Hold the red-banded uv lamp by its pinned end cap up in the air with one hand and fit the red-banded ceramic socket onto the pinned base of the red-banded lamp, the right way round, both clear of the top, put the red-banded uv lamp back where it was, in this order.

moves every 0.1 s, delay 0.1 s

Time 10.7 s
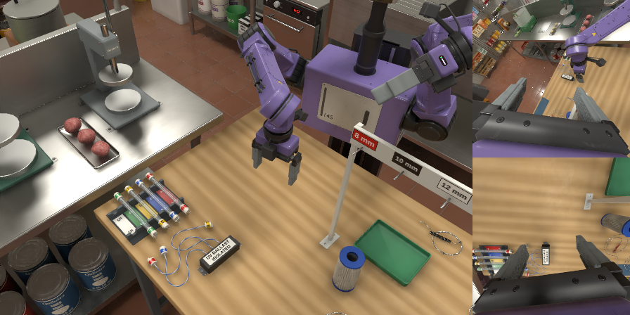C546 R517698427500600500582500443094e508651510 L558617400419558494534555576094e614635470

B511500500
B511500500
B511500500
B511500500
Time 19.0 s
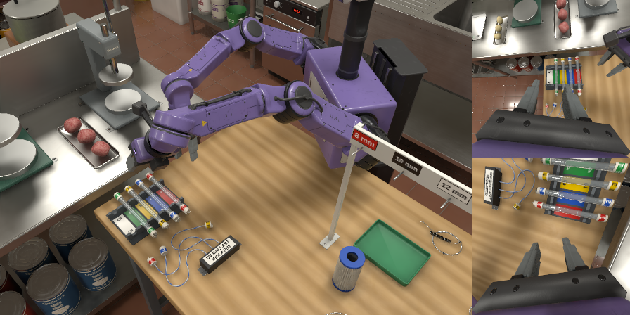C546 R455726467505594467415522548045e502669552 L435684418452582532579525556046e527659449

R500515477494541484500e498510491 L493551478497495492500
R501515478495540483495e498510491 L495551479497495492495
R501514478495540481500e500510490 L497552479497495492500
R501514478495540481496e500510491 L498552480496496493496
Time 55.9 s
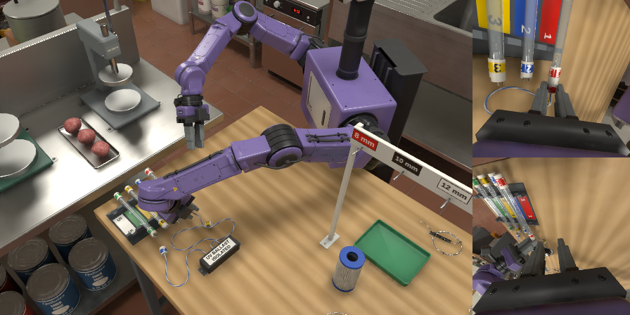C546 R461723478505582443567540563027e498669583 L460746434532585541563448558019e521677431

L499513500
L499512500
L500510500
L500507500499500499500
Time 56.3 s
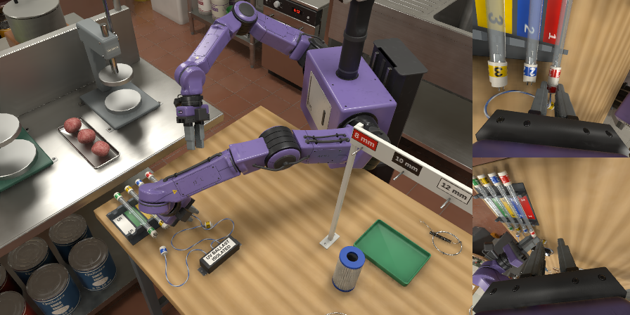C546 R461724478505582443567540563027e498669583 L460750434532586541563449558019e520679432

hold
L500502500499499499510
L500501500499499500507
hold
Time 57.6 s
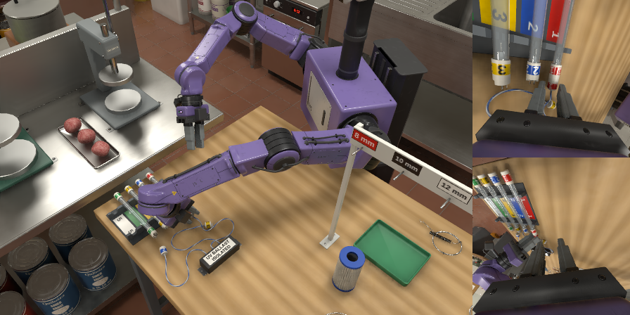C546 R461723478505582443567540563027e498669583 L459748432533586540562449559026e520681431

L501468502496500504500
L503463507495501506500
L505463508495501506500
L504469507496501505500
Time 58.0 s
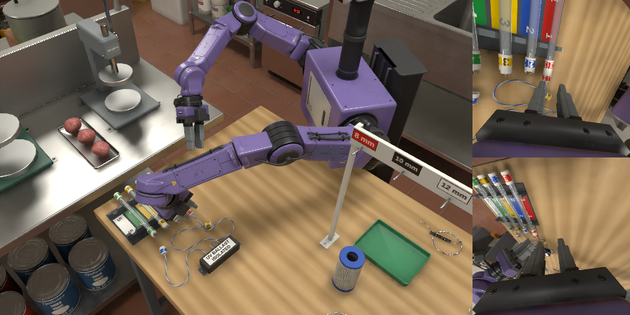C546 R461724478505582443567540563027e498669583 L459738433529589536565454561026e524670433

L503477505497500504500
L502487503498500502500
hold
hold
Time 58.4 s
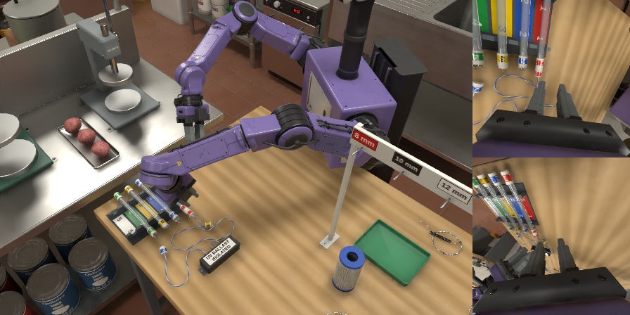C546 R461723478505582443567540563027e498669583 L460730434525591533567459562026e527663435

L500499500
hold
hold
hold
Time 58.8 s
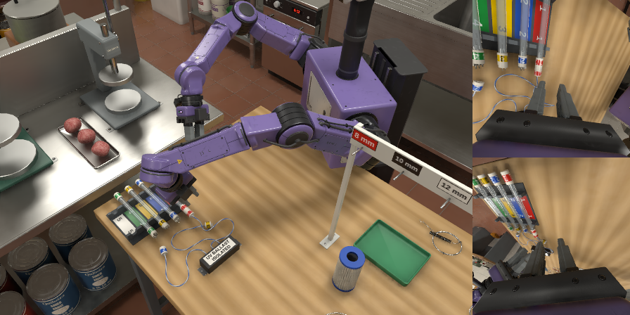C546 R461723478505582443567540563027e498669583 L460730434525591533567459562026e527664435

hold
hold
hold
hold
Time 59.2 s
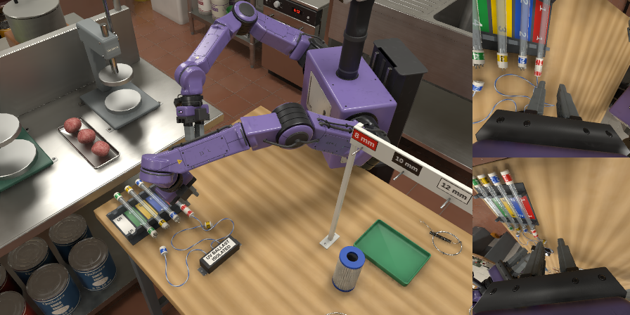C546 R461723478505582443567540563027e498669583 L460730434525591533567459562026e527664435

done
